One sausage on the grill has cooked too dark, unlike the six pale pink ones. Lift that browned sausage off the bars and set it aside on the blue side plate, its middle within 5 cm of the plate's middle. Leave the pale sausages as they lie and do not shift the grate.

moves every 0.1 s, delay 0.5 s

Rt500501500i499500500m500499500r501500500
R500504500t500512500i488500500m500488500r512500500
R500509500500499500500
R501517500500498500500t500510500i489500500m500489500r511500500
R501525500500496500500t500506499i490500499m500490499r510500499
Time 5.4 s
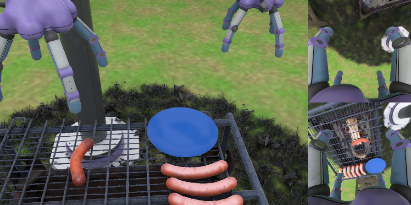C538 R448584380500600500583500556195t500390679i609500679m500609679r391500679 L577610473500600500417500444196t500610679i610500679m500390679r390500679

R502534501501495501500t500505500i489500500m500489500r511500500
R502540501500495501500t500505500i489500500m500489500r511500500
R502545501500494500500t500507500i488500500m500488500r512500500
R501546501500494499500t500508500i489500500m500489500r511500500
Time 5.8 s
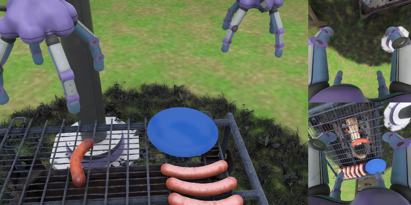C538 R448586379500600500582500557177t500401679i598500679m500598679r402500679 L577610473500600500417500444196t500610679i610500679m500390679r390500679

R501546501500494499500t500509500i489500500m500489500r511500500
R502546501499494499500t500509500i488500500m500488500r512500500
R501543501499495500500t500509500i488500500m500488500r512500500
R501537501499495500500t500509500i488500500m500488500r512500500
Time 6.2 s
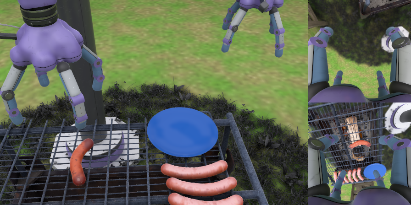C538 R449601380499600501578500562159t500408679i586500679m500586679r414500679 L577610473500600500417500444196t500610679i610500679m500390679r390500679

R501529501499496499500t500509500i488500500m500488500r512500500
R500523500499497499500t500509500i488500500m500488500r512500500
R500516500t500511500i495500500m500495500r505500500
R500510500499499500500t500512500i495500500m500495500r505500500
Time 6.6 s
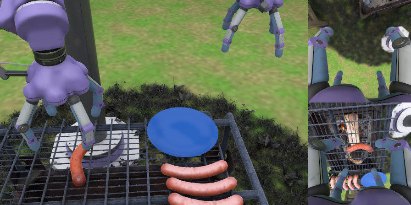C538 R449621380500600501572499569134t500419679i572500679m500572679r428500679 L577610473500600500417500444196t500610679i610500679m500390679r390500679

R500505500t500512500
Rt500502500i494500499m500494499r506500499
Rt500508498i484500496m500484496r516500496
Rt500504499i495500499m500495499r505500499
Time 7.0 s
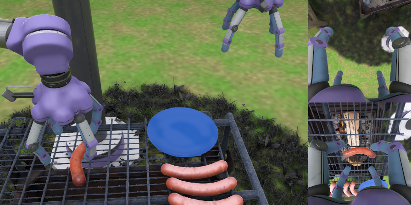C538 R449632380500600501569500573112t500429679i560500679m500560679r440500679 L577610473500600500417500444196t500610679i610500679m500390679r390500679

Rt500511498i490500498m500490498r510500498
Rt500500501i509500502m500509502r491500502
hold
R500501500t500502502i503500502m500503502r497500502
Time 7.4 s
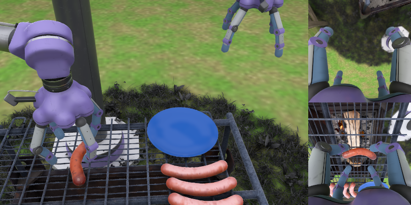C538 R449634380500600500568500573093t500441679i554500679m500554679r446500679 L577610473500600500417500444196t500610679i610500679m500390679r390500679

R500507500t500503500i494500500m500494500r506500500
R500514501t500505500i495500500m500495500r505500500
R500521501t500506500i495500500m500495500r505500500
R500523500t500505500i495500500m500495500r505500500
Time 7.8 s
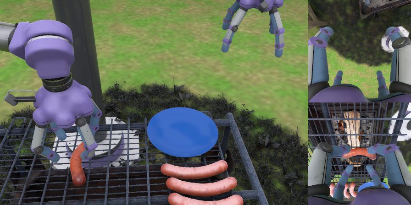C538 R449634380500600500568500573081t500448678i548500678m500548678r452500678 L577610473500600500417500444196t500610679i610500679m500390679r390500679

R499522500t500505500
R500517500t500507500i490500500m500490500r510500500
R500512501t500505500i495500500m500495500r505500500
R500506500t500511500i490500500m500490500r510500500
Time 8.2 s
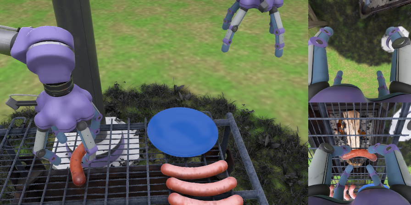C538 R449638381500600500568500573077t500451679i547500679m500547679r452500679 L577610473500600500417500444196t500610679i610500679m500390679r390500679

R499503500t500512500i488500500m500488500r512500500
R500502500t500512500i488500500m500488500r512500500
Rt500502499i497500499m500497499r503500499
Rt500505498i492501497m500494497r507500497
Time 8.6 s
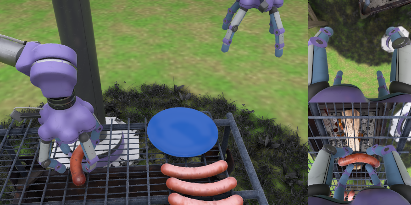C538 R449647381500600500568500573063t500458679i540500679m500540679r460500679 L577610473500600500417500444196t500610679i610500679m500390679r390500679

R500501500t500505498i491501496m500494497r507500497
hold
Rm500496499
hold
